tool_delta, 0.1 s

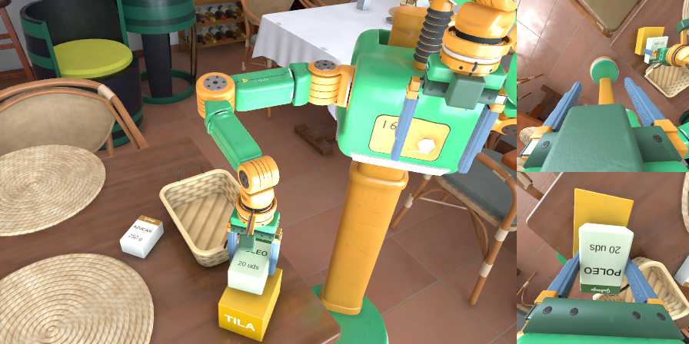R 15 624 494, -1 100 1, -97 -1 26, 69. L 254 312 440, 0 100 0, -97 0 25, 80. Camera 724, 3 62 78, 100 -4 0

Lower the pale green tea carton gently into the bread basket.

R500500478500500500498 L500500500500500500500
